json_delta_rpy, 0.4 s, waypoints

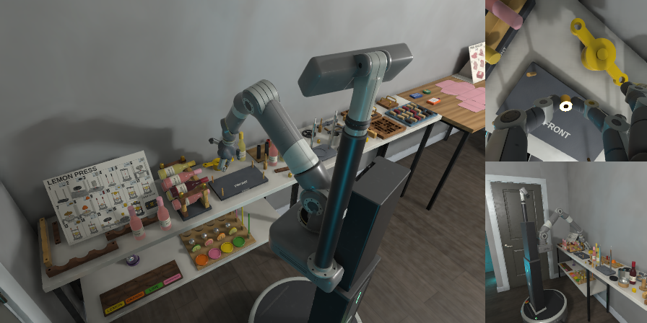R 667 -98 896, 21 -2 -98, 32 -94 9, 13, tips 0 -20 175, 30 95 176, 0 16 177, -30 95 176. Base. Camera -285 716 1906, 56 -55 -62, -71 -70 -1

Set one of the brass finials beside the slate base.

{"arm": {"position": {"x": -19.3, "y": -9.0, "z": 1.9}, "rotation": {"roll": 2.6, "pitch": -9.6, "yaw": 13.9}, "grip": 0.00, "thumb": {"thumb_x": 0.0, "thumb_y": 19.5, "thumb_z": -8.0}, "index": {"index_x": 0.0, "index_y": 0.8, "index_z": -0.1}, "middle": {"middle_x": 0.0, "middle_y": -27.3, "middle_z": -12.2}, "ring": {"ring_x": 0.0, "ring_y": 0.1, "ring_z": -0.1}}}
